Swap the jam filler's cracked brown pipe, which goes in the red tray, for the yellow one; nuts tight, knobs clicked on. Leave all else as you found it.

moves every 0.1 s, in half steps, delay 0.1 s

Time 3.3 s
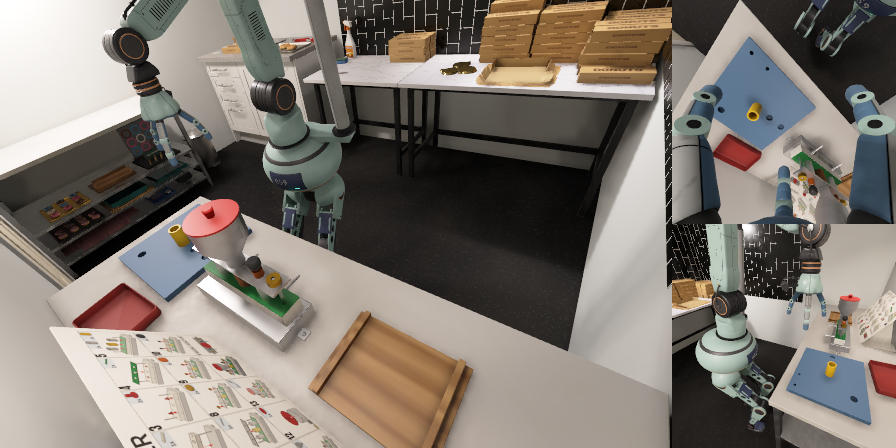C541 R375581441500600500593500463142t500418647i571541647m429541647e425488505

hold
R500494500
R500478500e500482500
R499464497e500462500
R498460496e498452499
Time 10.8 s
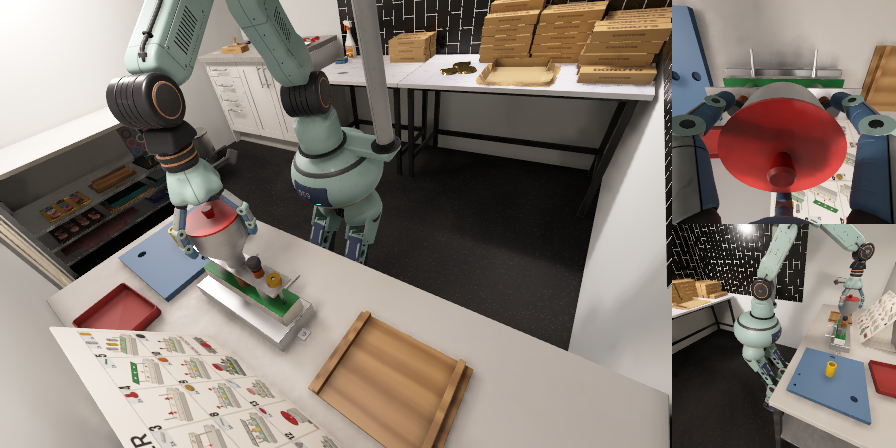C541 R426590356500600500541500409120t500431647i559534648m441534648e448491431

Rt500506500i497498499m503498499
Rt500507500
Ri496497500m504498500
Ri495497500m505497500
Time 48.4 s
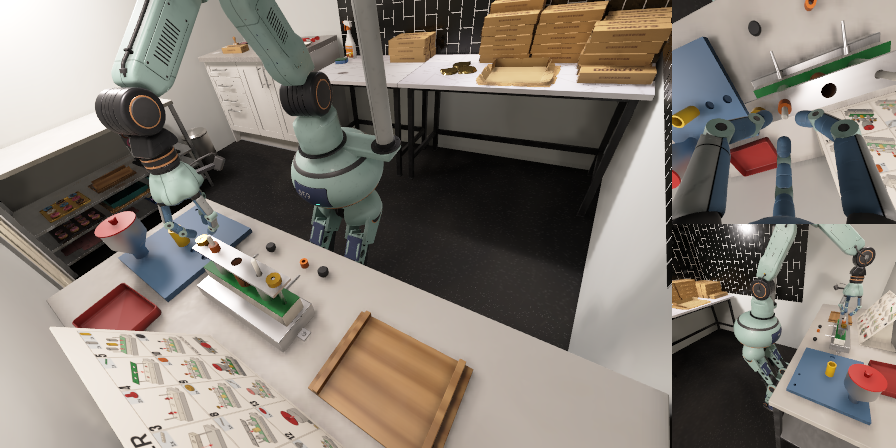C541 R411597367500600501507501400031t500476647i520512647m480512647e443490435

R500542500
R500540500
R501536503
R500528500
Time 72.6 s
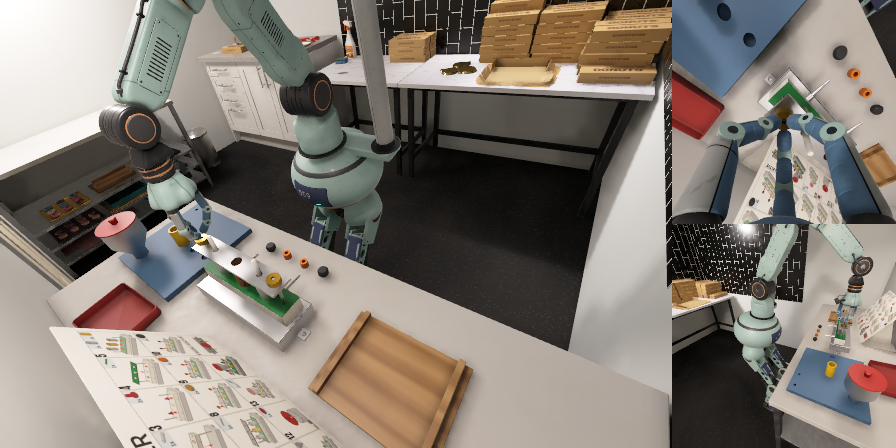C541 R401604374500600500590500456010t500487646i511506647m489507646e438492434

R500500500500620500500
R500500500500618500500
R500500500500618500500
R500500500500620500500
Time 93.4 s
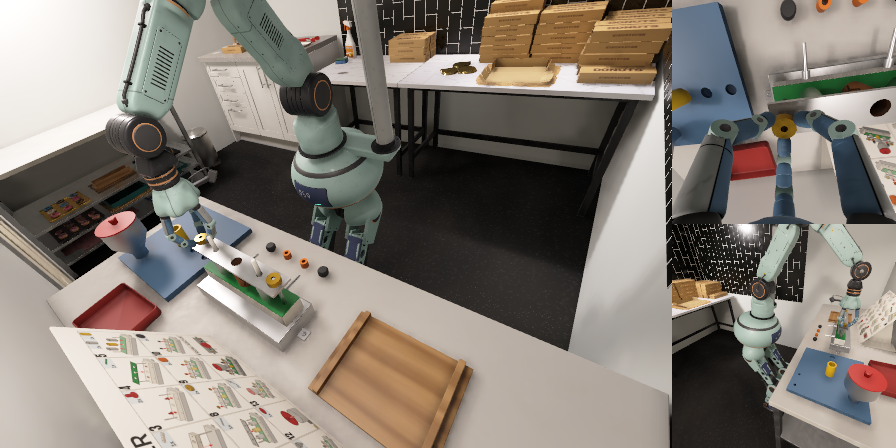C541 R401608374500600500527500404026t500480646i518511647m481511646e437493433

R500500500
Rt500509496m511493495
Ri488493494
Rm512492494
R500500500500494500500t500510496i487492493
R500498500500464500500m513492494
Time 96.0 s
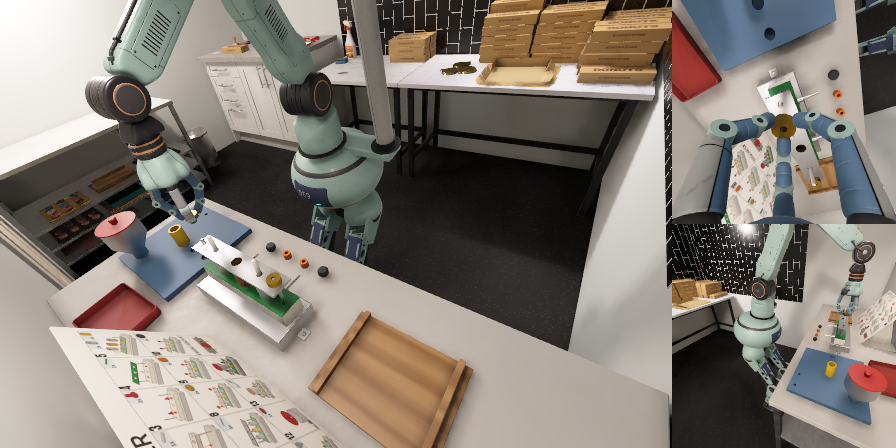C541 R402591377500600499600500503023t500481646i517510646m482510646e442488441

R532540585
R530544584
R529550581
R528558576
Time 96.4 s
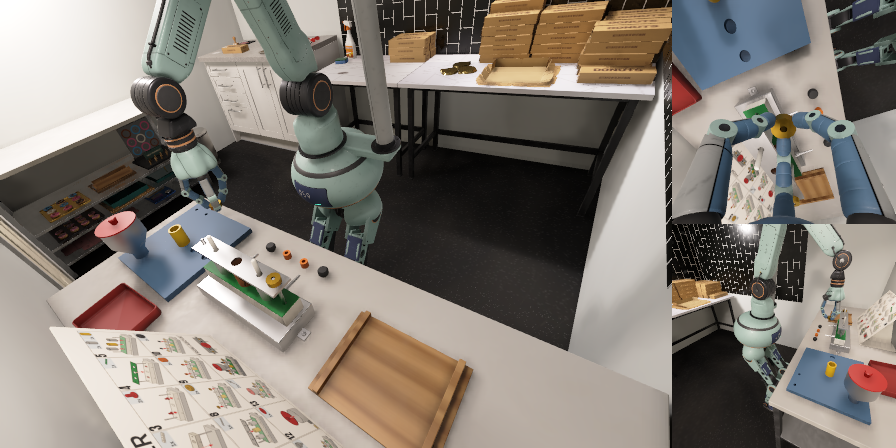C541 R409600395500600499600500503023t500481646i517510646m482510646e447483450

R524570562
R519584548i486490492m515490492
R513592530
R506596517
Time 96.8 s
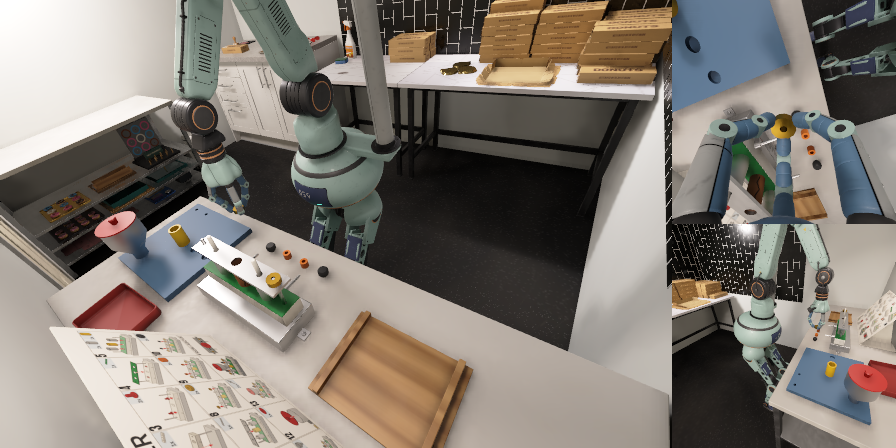C541 R413617408500600500600500503023t500481646i517510646m482510646e446484450

R502596508
R501590503
R500574500
R500554500
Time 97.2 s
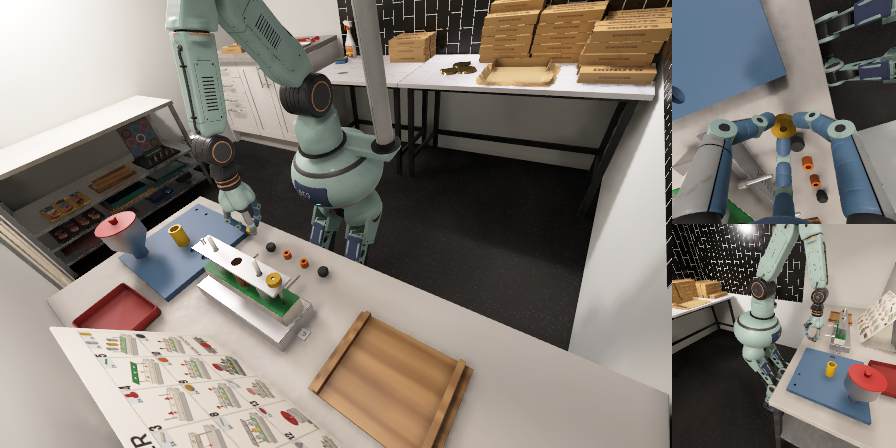C541 R414637409500600500600500503023t500481646i517509646m482510646e434493435

R502538501
R502526501t500510496i489492494m511493494
R500514500t500503499i496497499m504498499
Rt500499500i501501500m499500500
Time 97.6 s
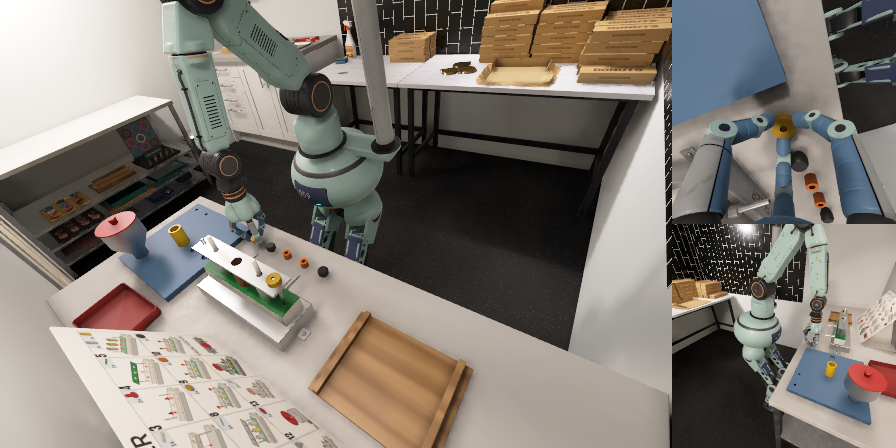C541 R414645409500600500600500503023t500480646i517509646m482510646e429499428

Rt500497500i503502500m497502500
Rt500495500i504502500m496502500
Ri503502500
Ri503502500
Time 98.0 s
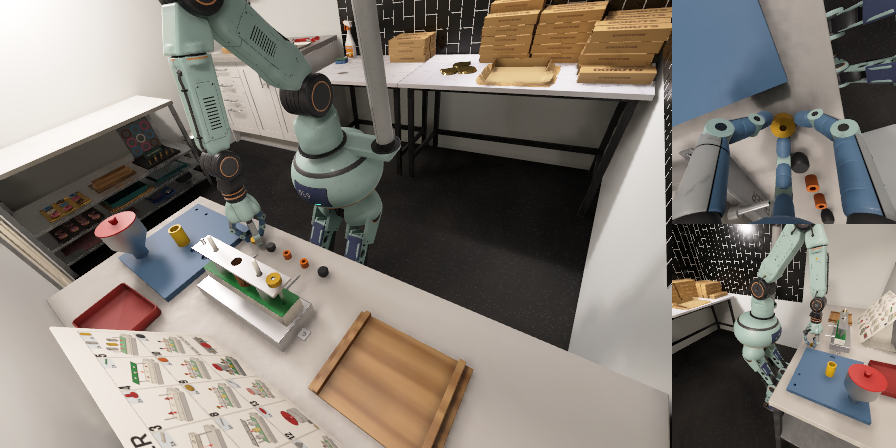C541 R414645409500600500600500503031t500476647i520511647m479511646e428499428

Rm499501500
Rt500499500i502501500m499501500
hold
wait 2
R500484500
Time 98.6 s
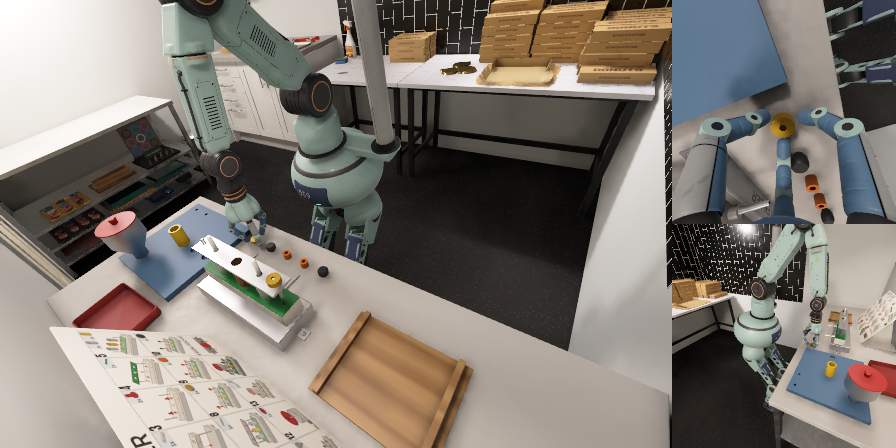C541 R414645409500600500600500503037t500474647i523513647m477513647e429499428

R500464500
R500440500
R500420500
R499402497
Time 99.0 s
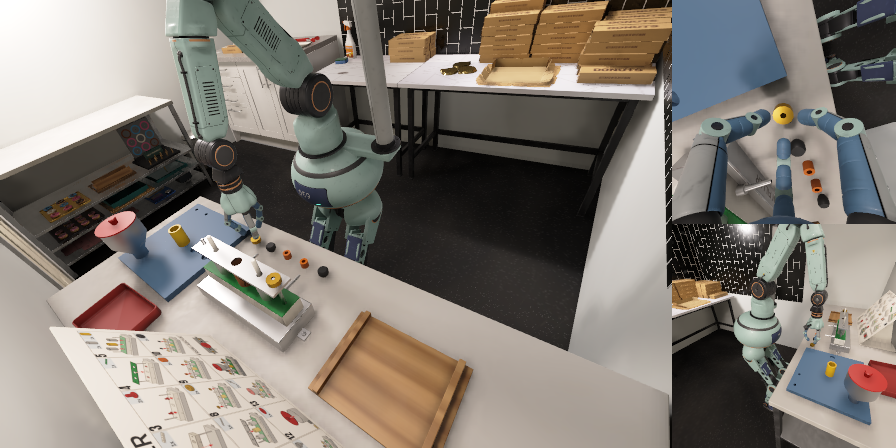C541 R414635409500600500600500503037t500474647i523513647m477513647e433494433

R500398496
R506398485
R514400471501504498500
R520420456501530498500
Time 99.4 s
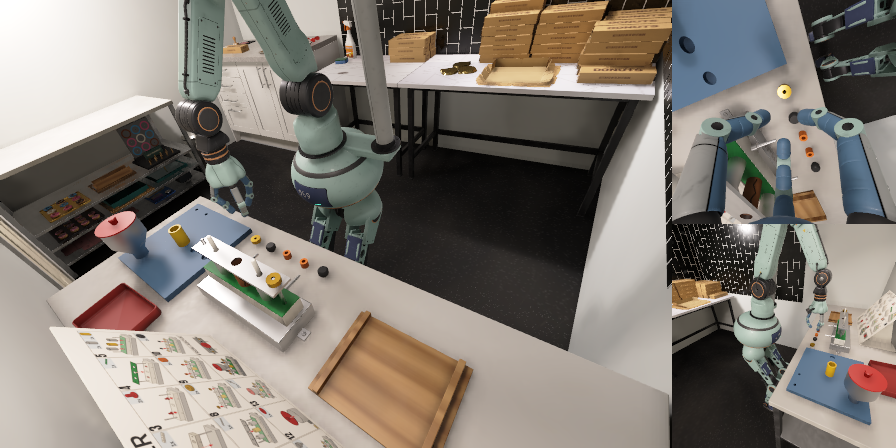C541 R415613407499600499600501503037t500474647i523513647m477513647e446484449

R527442444501560498500
R535460428501582498500
R541470417500590500500
R545476410500594500500
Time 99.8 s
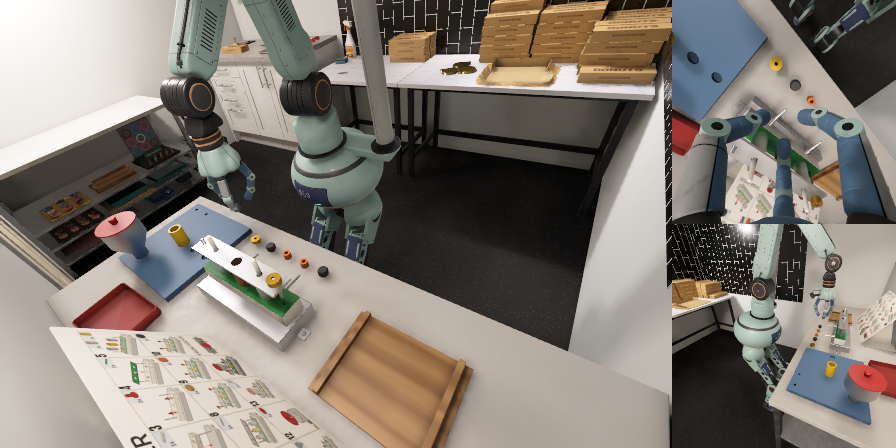C541 R421601394500600500590500457037t500474647i523513647m477513647e451482453

R548478405500594500500
R549480403498592499500
R548480405498592499500
R550478404498594499500
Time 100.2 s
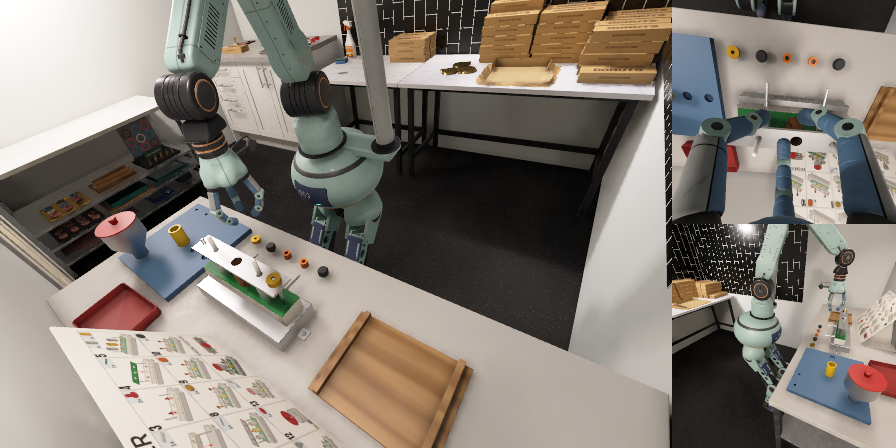C541 R432596374500600501541501409037t500474647i523513647m477513647e451484444

R550478404498594499500
R550478402497594501500
R548478405497592501500
R544482412498592499500
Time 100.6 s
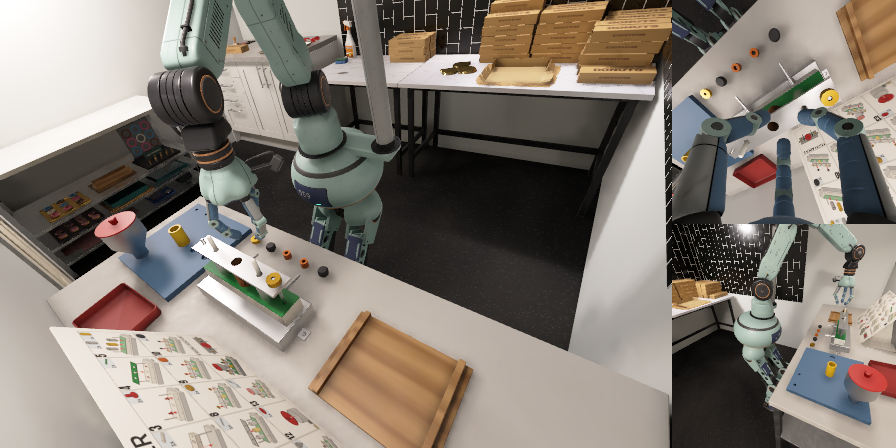C541 R443590353499600501473500404037t500474647i523513647m477513647e452490432

R538490425498586499500
R525518452498552499500
R514544476
R503550490
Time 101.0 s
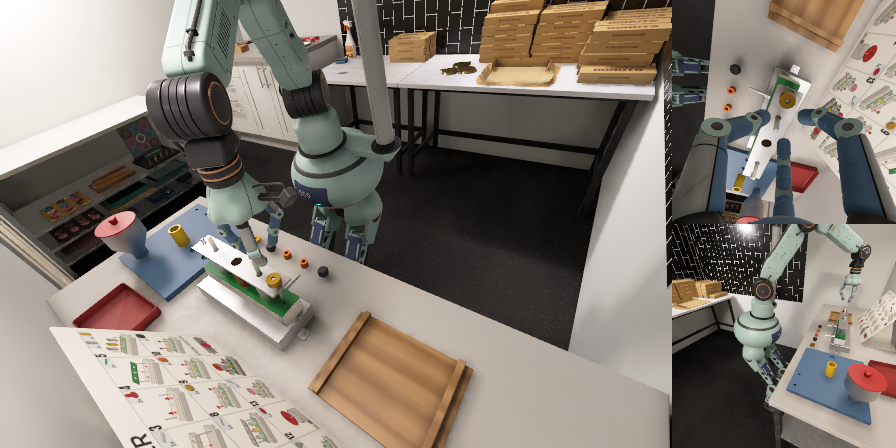C541 R450591339500600501431501428037t500474647i523513647m477513647e455497420

R499544497
R499540502
R499540502500500500500
R498538499
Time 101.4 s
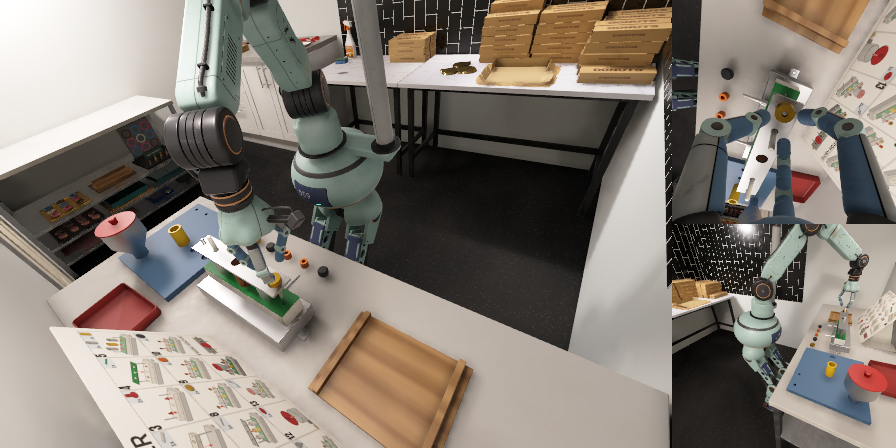C541 R451601339500600500431500428037t500474647i523513647m477513647e454500416

R498534499
R499530502
R502522501t500505500i495498500m504498500
R502510501
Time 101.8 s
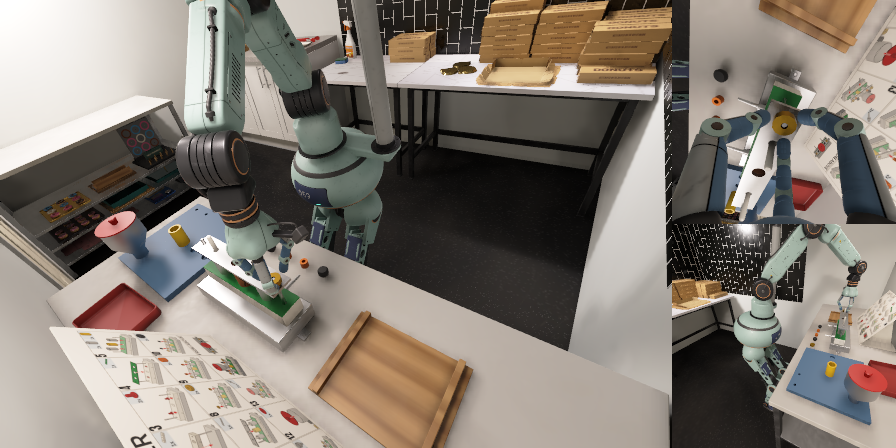C541 R450608338500600500431500428037t500474647i523513647m477513647e454502413

R500504500t500505500i495497500m504498500
Rt500505500i495497500m504498500
Rt500505500i500499500m504498500
Rt500500499m504498500
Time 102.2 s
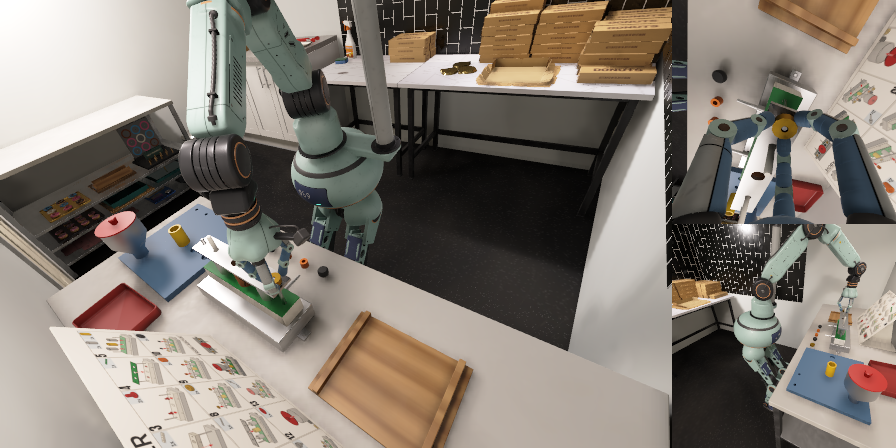C541 R450609338500600500431500428026t500479647i519511647m482510647e454503413

Rt500505498i493496497m505497498
Rt500512494i483490491m514492492
Rt500517493i478488488m519489489
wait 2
R498498499500464500500t500515493
R498498499500426500500
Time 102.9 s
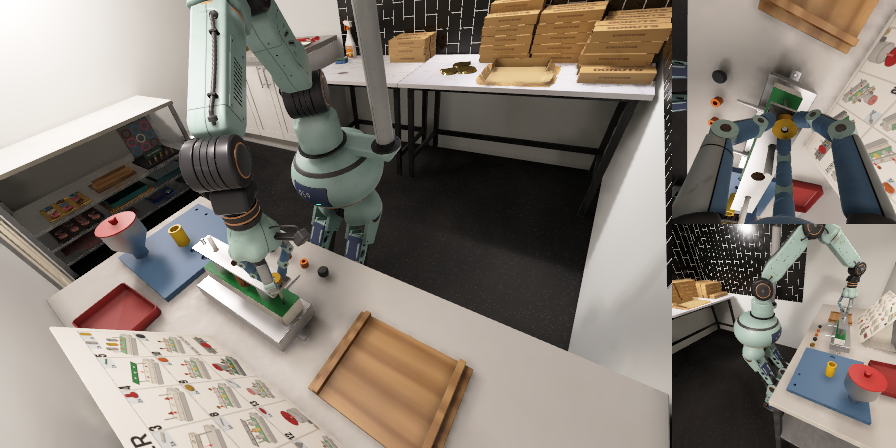C541 R451609338500600500431500428023t500481646i518510646m483510646e454503413

R498498499500414500500t500517491i478488487m521488487
R498498499500412500500t500519490i476487485m523487485
R499498497500412500500t500521489i473485483m526486483
R499498497500412500500
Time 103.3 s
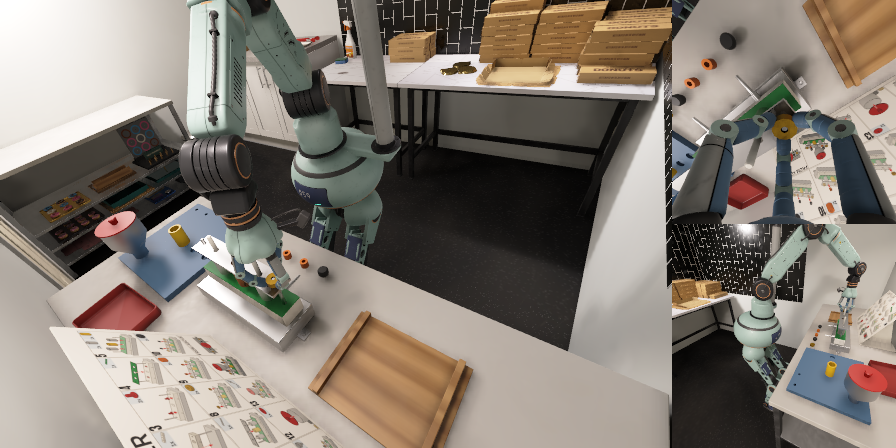C541 R450609338500600500475500403023t500481646i517510646m483509646e454503412

R499498497498412499500
R499498497498416499500
R500498496500448500500
hold
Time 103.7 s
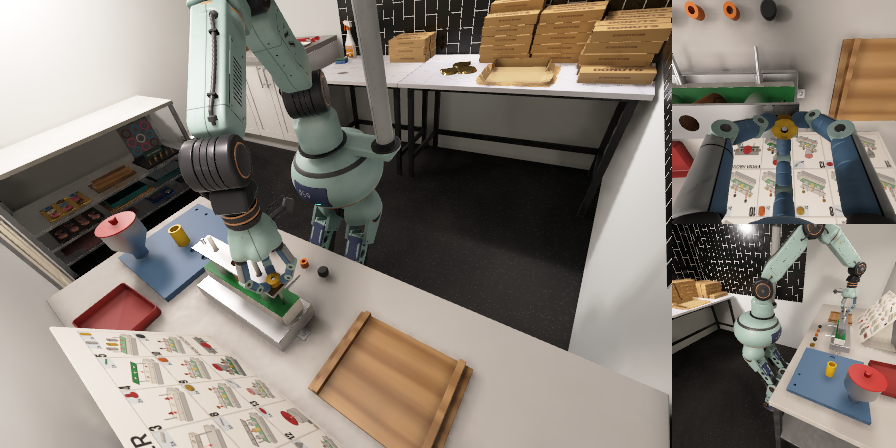C541 R450609338500600500545500411022t500481646i517509646m483509646e454503413

R499498497500498500500
hold
R500500500500500500500
hold
hold
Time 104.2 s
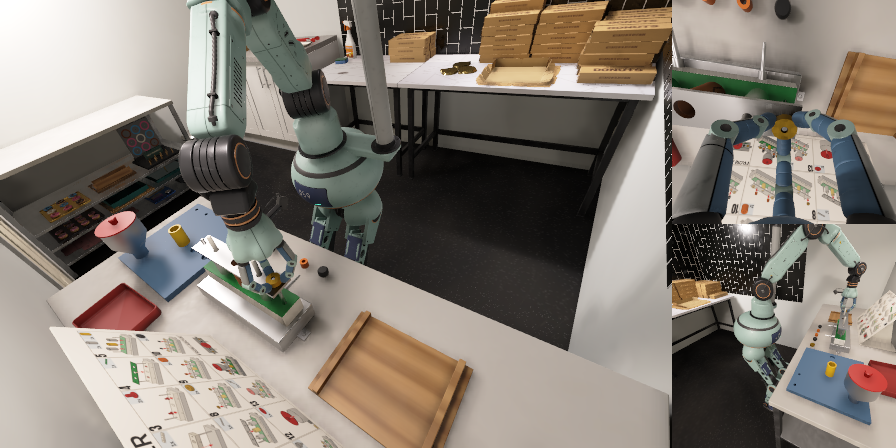C541 R450609338500600501553501415022t500481646i517509646m483509646e454503412

hold
Rt500518491i477488487m522487486
Rt500508497i490495496m510494496
Rt500499500i501500500m499500500
Rt500497500i502501500m498501500
Rt500496500i504502500m496502500
hold
Rt500498500
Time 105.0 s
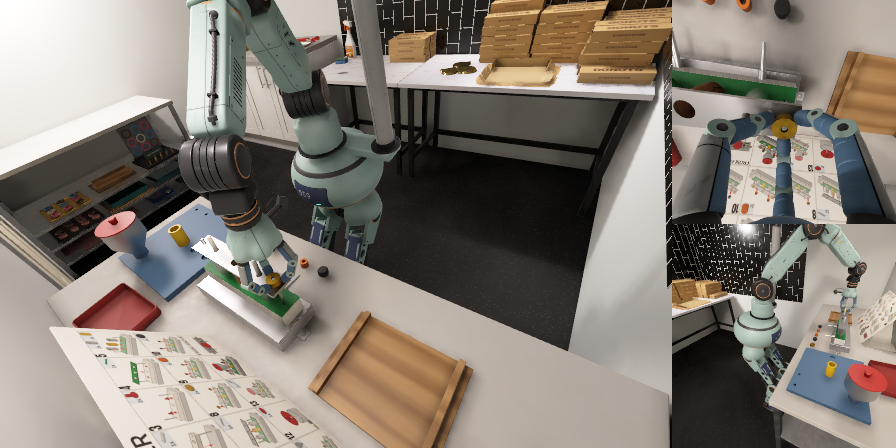C541 R450609338500600500553500415030t500477647i520511647m480511647e454503412

Rt500498500i501501500m499501500
Rm499501500
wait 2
R501486498i500501500
R503468499500502500500t500504500i496498500m504498500
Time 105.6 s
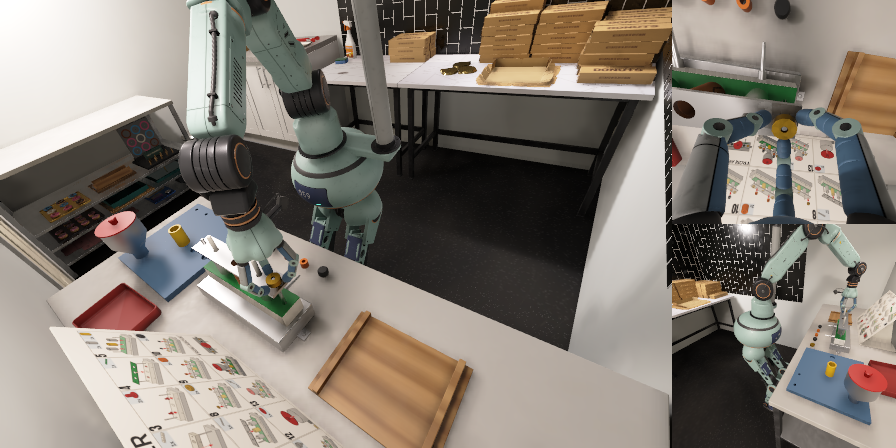C541 R450609338500600501553501415034t500475647i522512647m478512647e454503412

R502472501500534500500t500508500i493497500m506496500
R499486502500574500500t500505498i493496497m506496497
R499496502500594500500t500505500i495497500m505497500
R500498500499598502500t500504500i496498500m504498500
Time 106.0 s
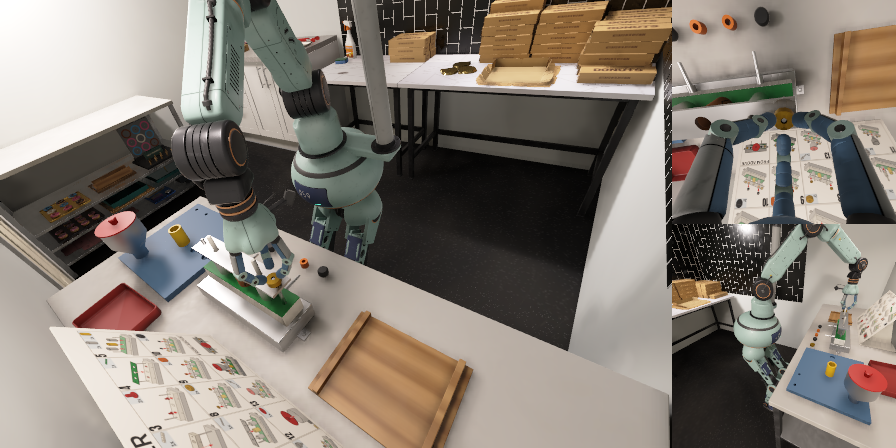C541 R451604338500600500520500402021t500481646i516509646m484509646e454501414

R500500500499598502500t500503501m502499501
R500500500500598500500t500504500i496498500m504498500
R500500500500598500500t500504498i494496497m506497497
R500500500500598500500t500502500i498499500m502499500
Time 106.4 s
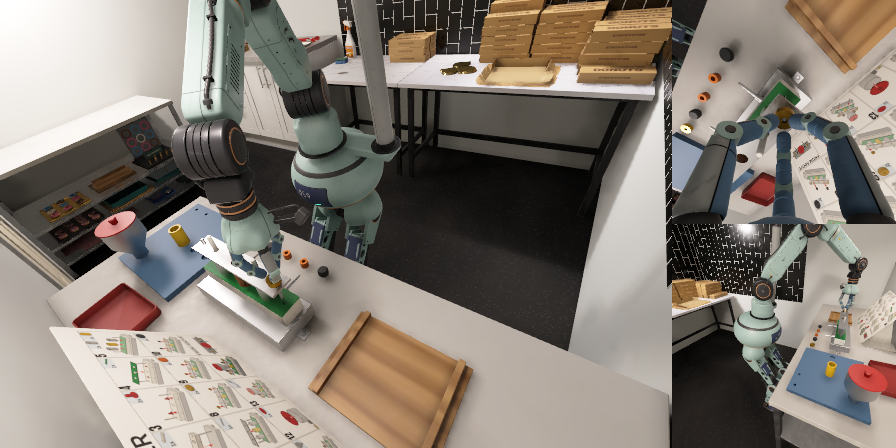C541 R451604338500600500448500415013t500486646i512507647m487507646e454501415

R500500500500598500500t500503499i496498498m504498498
R500500500500598500500t500500501i501501501m499501501
R500502500500598500500t500503499i496498498m504498498
R500500500499600502500t500499501i502501502m498501502
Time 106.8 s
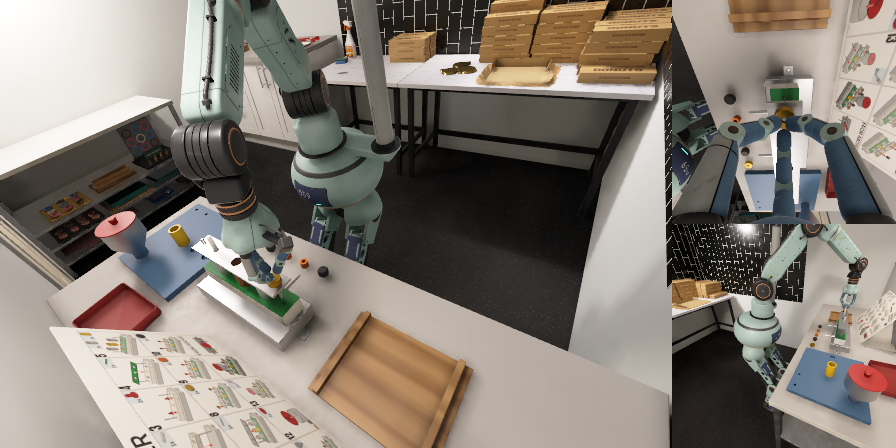C541 R451604338500600500404500472007t500488646i509506645m490506645e454501414

R500500500499598502500i502501501
R500500500500594500500
R500500500500564500500
R500500500500526500500
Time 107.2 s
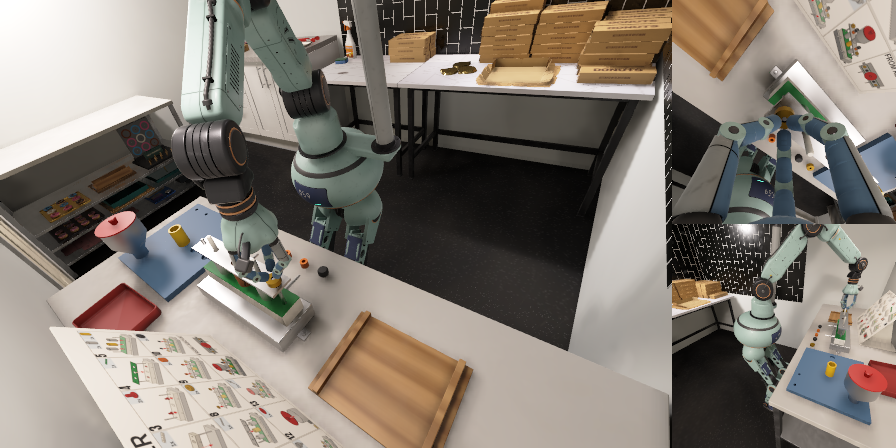C541 R451604338500600500409500541009t500488647i511506646m489506647e454501414

hold
hold
R500514500
R500524500500492500500
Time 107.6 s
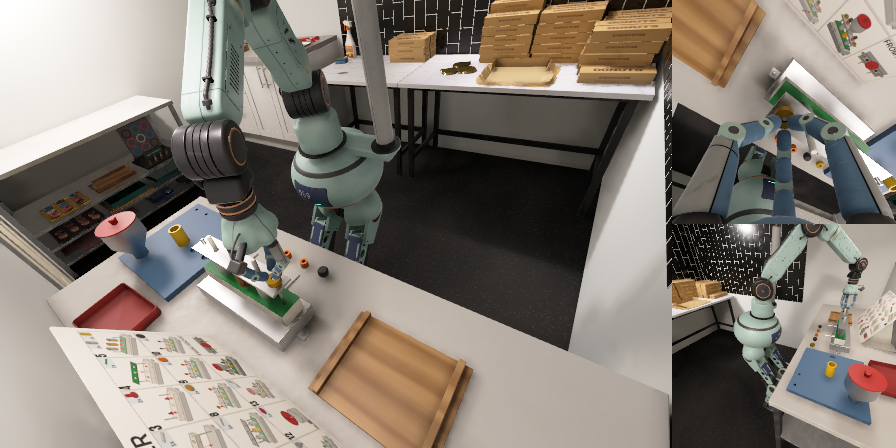C541 R451604338500600500411500546010t500487647i511507646m489506647e454501414

R500518500500450500500
R499512497500406500500
R499512497500384500500
R501512498500380500500i501500501
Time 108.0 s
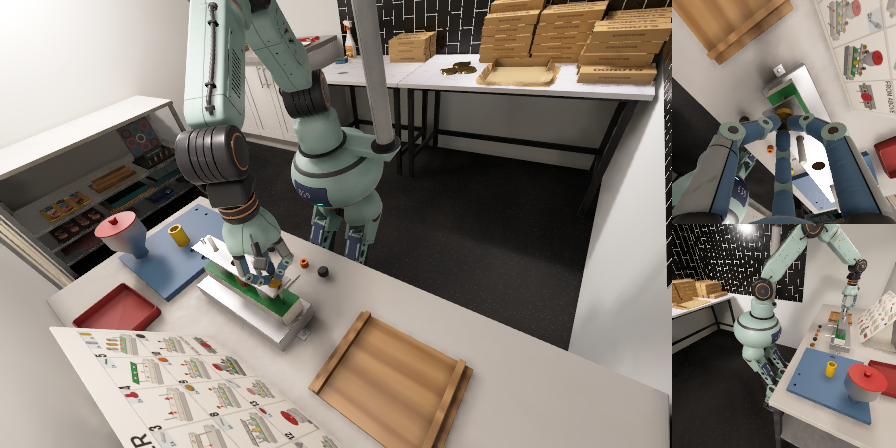C541 R450606339500600500400500501010t500487647i510507646m488505646e454502414

R501512498501378498500m500502501
R501512498501380498500
R503512499501378498500t500501499m501503501
R503512499501378498500
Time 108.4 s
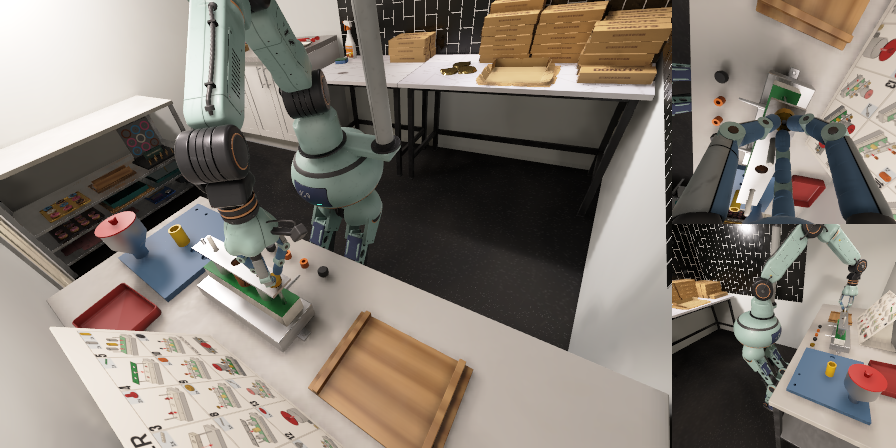C541 R450606338500600500437500422010t500487647i510507646m488505646e454502414

R503512499501380498500i502499502
R503512499501378498500
R503512499503378499500m501504502
R503512499502380501500i503500502
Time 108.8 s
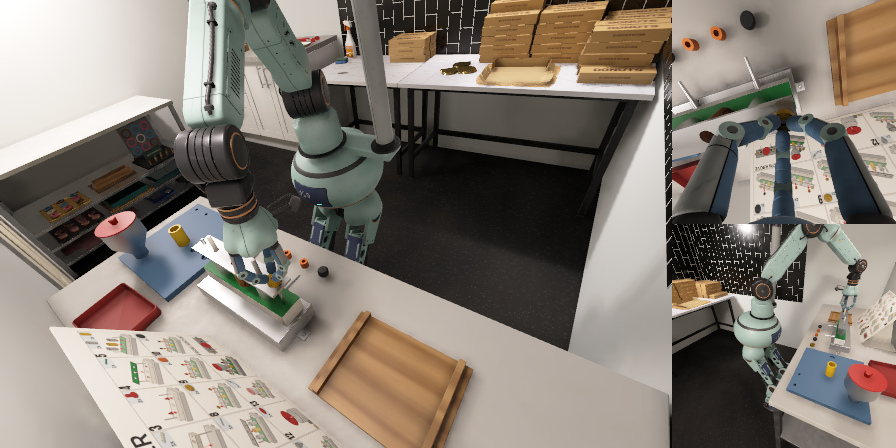C541 R450606338500600499522499402009t500487647i510506646m488505646e454502414

R503512502500378500500m502504502
R503512502503378499500i504500502
R503512502503380499500t500502500m501505502
R503512502503380499500t500501500m501505501
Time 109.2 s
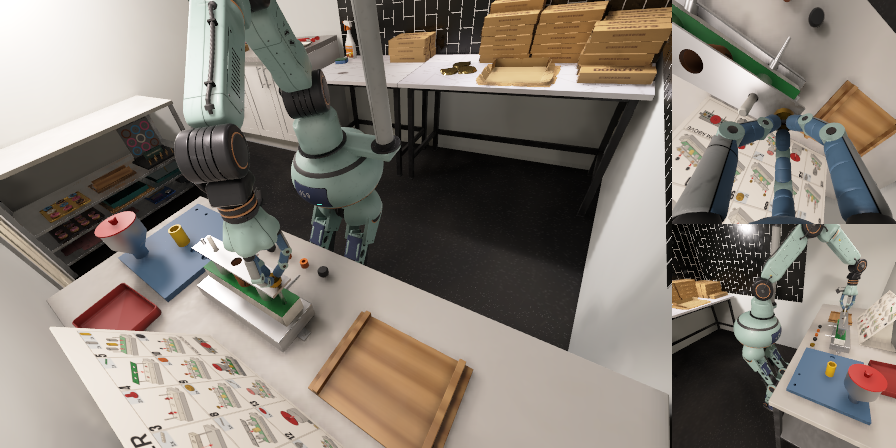C541 R451606338500600499590500455008t500487646i510506647m489505647e454501414

R502512504502376501500t500500501i504501502m501506501
R501512503502378501500t500499500i504502502m501507501
R501512503502380501500m500507501
R499512502502378501500
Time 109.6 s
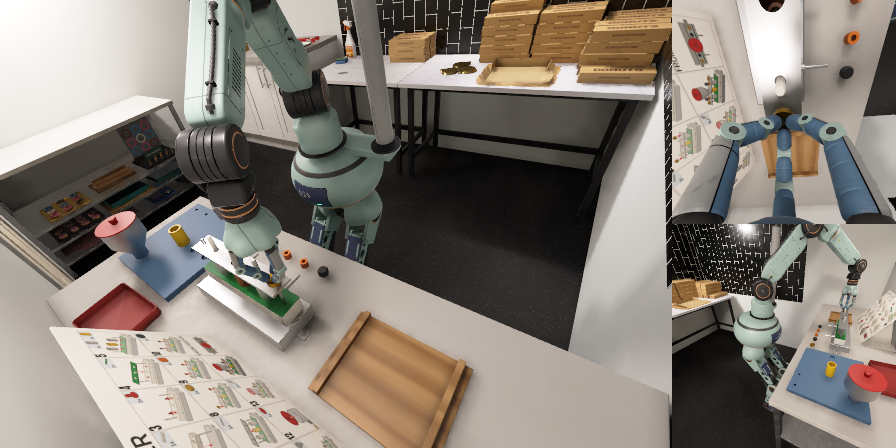C541 R451606338500600499590500544007t500488646i510506646m490506646e454501414

R499512502501380498500
R499510502501388498500t500499501i505502502m499505502
R499498502500430500500m498505502
R500488500502482501500m498504502
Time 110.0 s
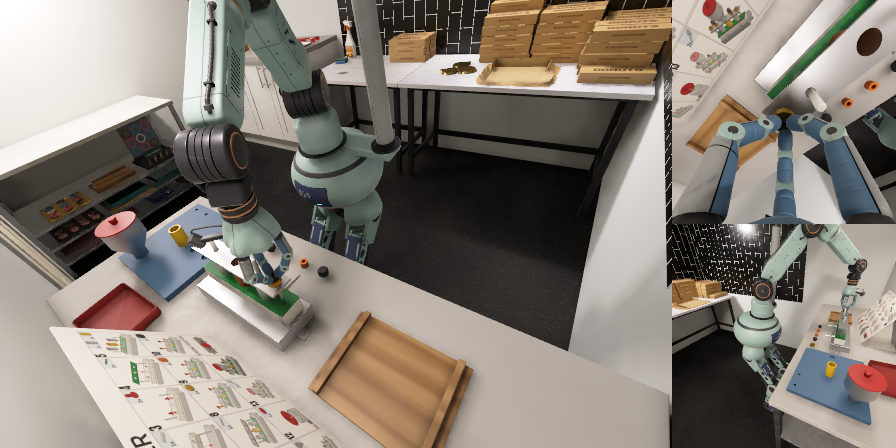C541 R451606338500600500530500595008t500488646i510506646m491508646e454502414

R500488500500544500500m498502501
R500494500499592502500i498499499m499497499
R498498499500614500500m500496499
R500500500500618500500i497499499m500496499
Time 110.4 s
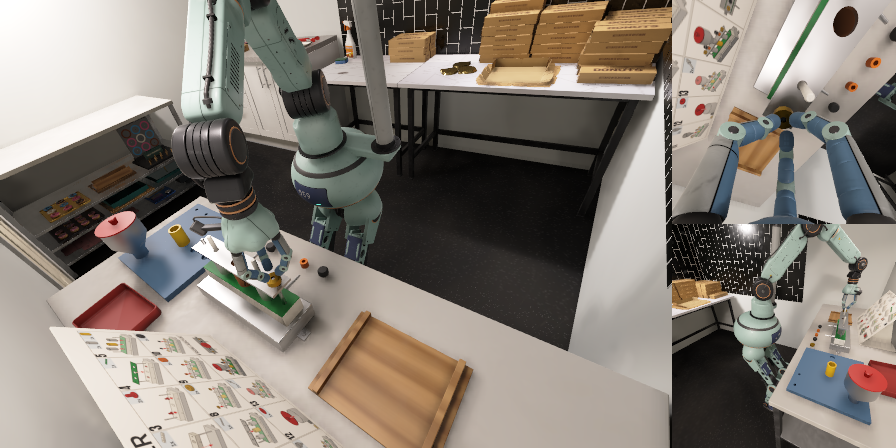C541 R451604338500600500566500575013t500487647i514507648m489509647e454501415

R500500500500620500500
R500500500500620500500
R500500500500620500500
R500500500500618500500
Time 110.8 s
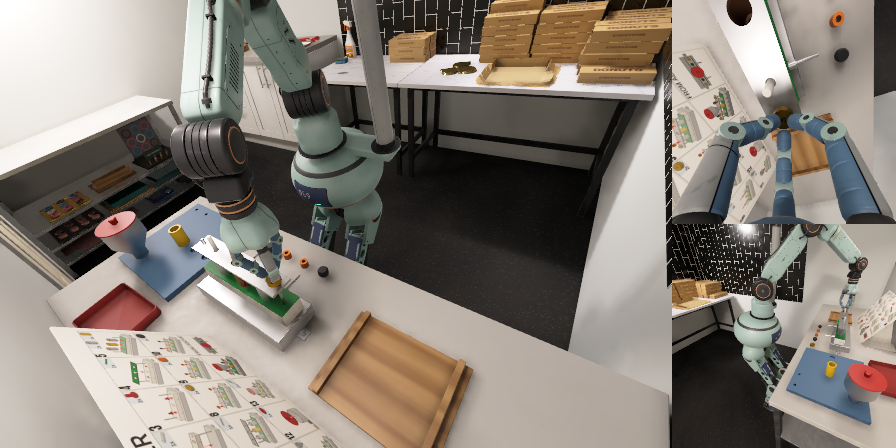C541 R450604338500600500600500495011t500487647i512507647m488507647e454501415

R500500500500620500500
R500502500500620500500
R500502500500622500500
R500500500500620500500
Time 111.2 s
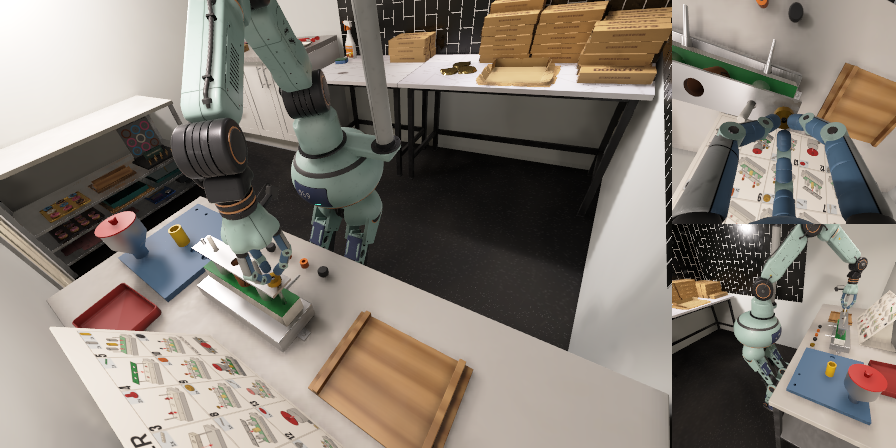C541 R450604338500600500558500418011t500487647i512507647m488507647e454501415

R500500500500618500500
R500500500500618500500
R500500500500620500500
R500500500500618500500
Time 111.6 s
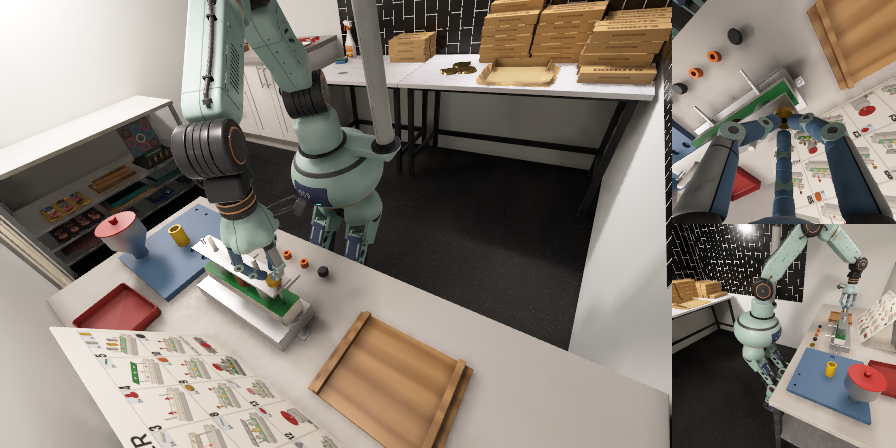C541 R450604338500600500472500404011t500487647i512507647m488507647e454501415

R500500500500618500500
R500500500500618500500
R500500500500622500500
R500500500500620500500
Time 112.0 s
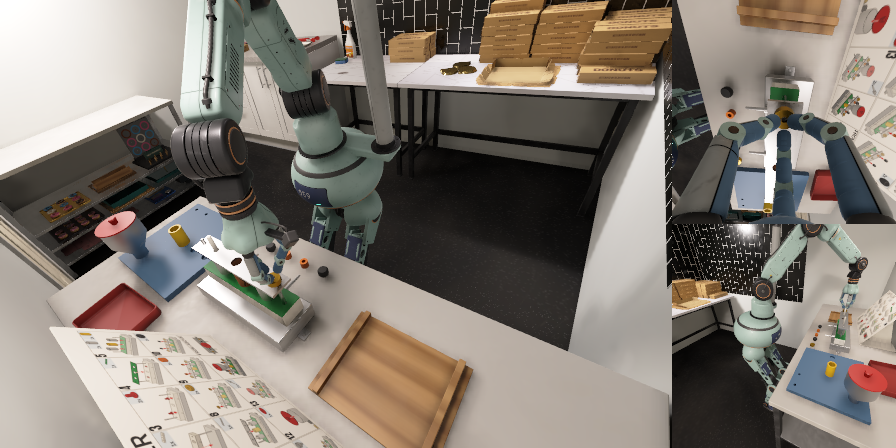C541 R451604338500600500408500462011t500487647i512507647m488507647e454501415

R500500500500618500500
R500502500499610502500
R500514500499568502500
R500524500500516500500
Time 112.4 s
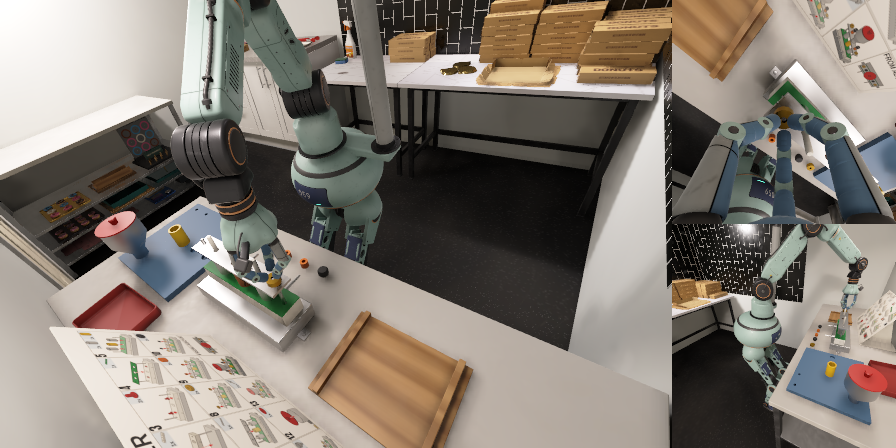C541 R450604338500600500409500542011t500487647i512507647m488507647e454501415

R500518500500454500500
R500512500500406500500
R501512498501384498500
R503512499501380498500m501502501
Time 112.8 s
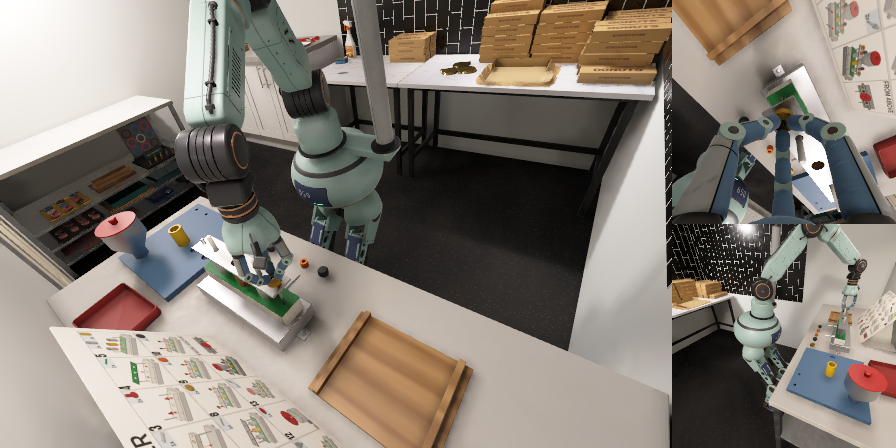C541 R450606338500600500400500501010t500487647i511506646m488505646e454501414

R503512499501380498500
R503512499500380500500
R503512499500378500500
R503512499503376499500m502503501
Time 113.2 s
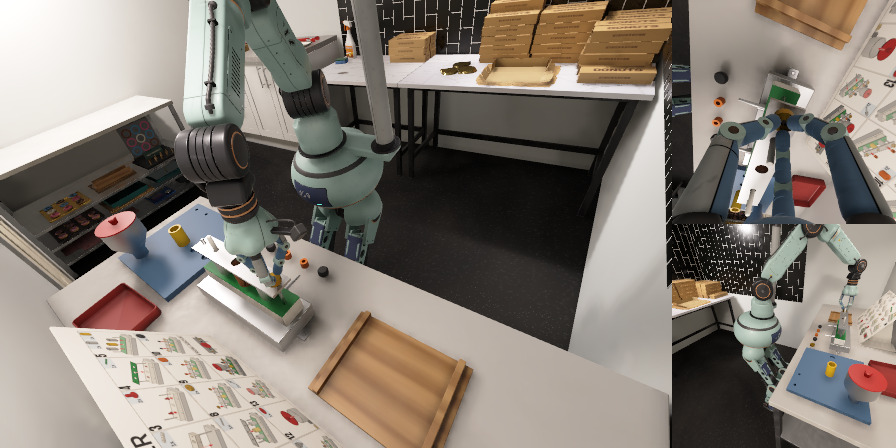C541 R450606338500600499436499423010t500487647i510507646m488505646e454501414

R503512499503376499500i502500501
R503512499503380499500
R502512501503378499500m502504501
R503512502501376498500
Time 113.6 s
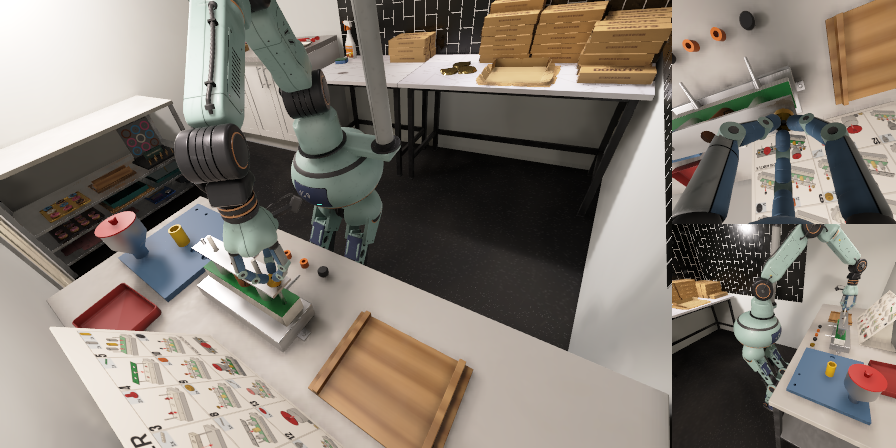C541 R450606338500600500521500402010t500487647i511506646m488505646e454502414

R503512502501378498500
R503512502502378501500
R503512502502380501500m502505501
R502512501503378499500i502500502
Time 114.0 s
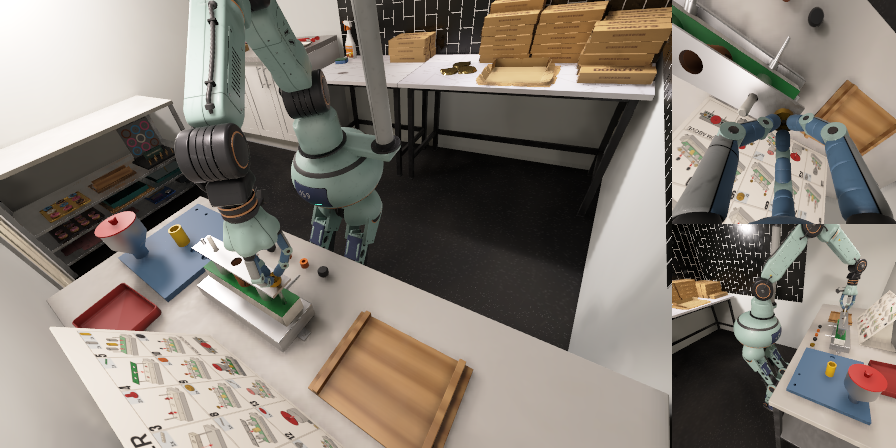C541 R451606338500600499589500455010t500486647i511506646m489505646e454501414

R501512503503376499500t500501499
R501510503502376501500m501505502
R501512503502378501500i503501502
R500512500500378500500t500502499
